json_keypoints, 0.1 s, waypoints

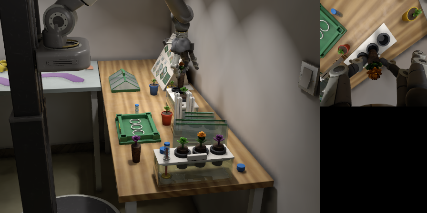R 605 163 216, 3 3 -100, 72 69 4, 33, tips 0 -30 176, 30 111 168, 0 27 178, -30 109 170. Base. Camera 132 -1495 734, 20 90 -38, 98 -21 2
{"arm": {"points": [601.3, 160.1, 336.1, 586.0, 144.8, 215.1, 624.2, 181.7, 217.3], "thumb": [0.0, -29.7, 176.0], "index": [30.3, 111.0, 168.3], "middle": [0.0, 26.7, 177.9], "ring": [-30.3, 108.7, 169.8]}, "base": [0.0, 0.0, 0.000]}

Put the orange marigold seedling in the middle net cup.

{"arm": {"points": [599.8, 159.7, 317.7, 591.2, 150.1, 196.9, 618.6, 176.7, 198.9], "thumb": [0.0, -25.3, 175.0], "index": [30.3, 111.1, 168.2], "middle": [0.0, 20.0, 176.3], "ring": [-30.3, 111.2, 167.9]}, "base": [0.5, 0.0, 0.000]}
